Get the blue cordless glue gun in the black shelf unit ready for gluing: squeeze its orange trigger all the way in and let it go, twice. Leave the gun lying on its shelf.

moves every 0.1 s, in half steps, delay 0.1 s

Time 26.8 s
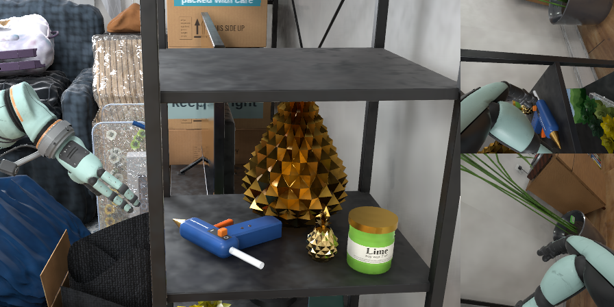C520 R404554363589493545543543421080t513490603i518589604m503590605e285570359 L453595459548580536432507573081t513511603i518412605m504410605e379582521

hold
hold
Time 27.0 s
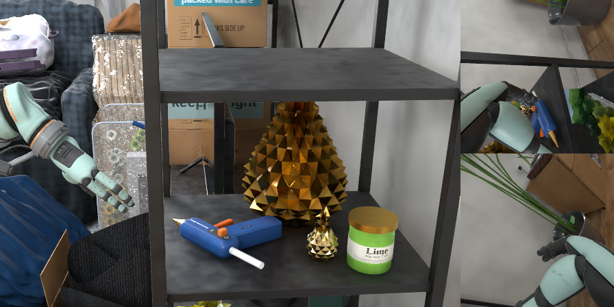C520 R404554363589493545543543421080t513490603i518589604m503590605e285570359 L451595459548580536432507573081t513511603i518412605m504410605e378582522

hold
hold
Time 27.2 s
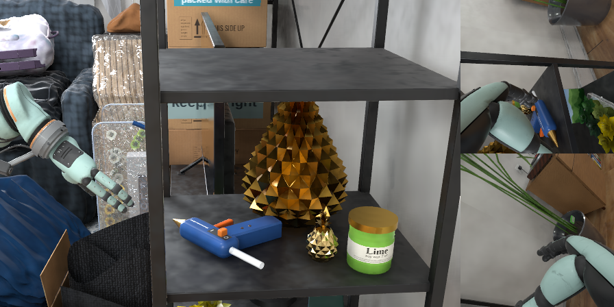C520 R404554363589493545543543421080t513490603i518589604m503590605e285570359 L451595459548580536432507573081t513511603i518412605m504410605e377582522

hold
hold
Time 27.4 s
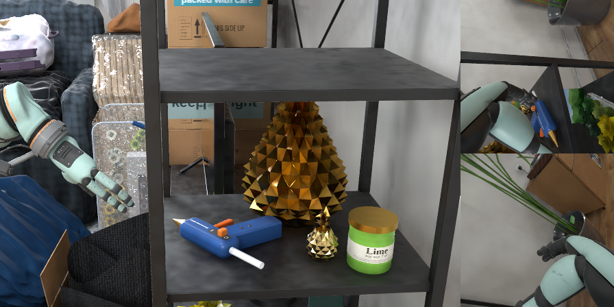C520 R404554363589493545543543421080t513490603i518589604m503590605e285570359 L451595459547580536432507573081t513511603i518412605m504410605e378582522

hold
hold
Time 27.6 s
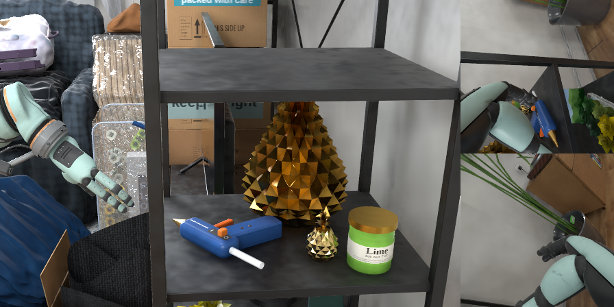C520 R404554363589493545543543421080t513490603i518589604m503590605e285570359 L451595459547580536432507573081t513511603i518412605m504410605e378582522

hold
hold
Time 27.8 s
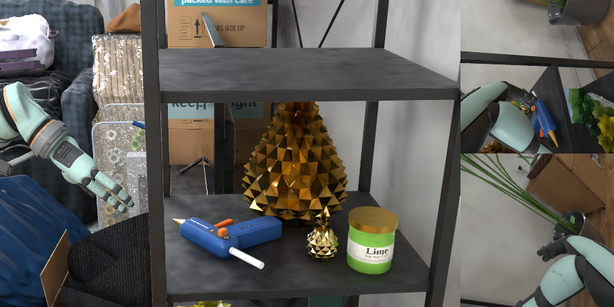C520 R404554363589493545543543421080t513490603i518589604m503590605e285570359 L451595459547580536432507573081t513511603i518412605m504410605e378582522

done
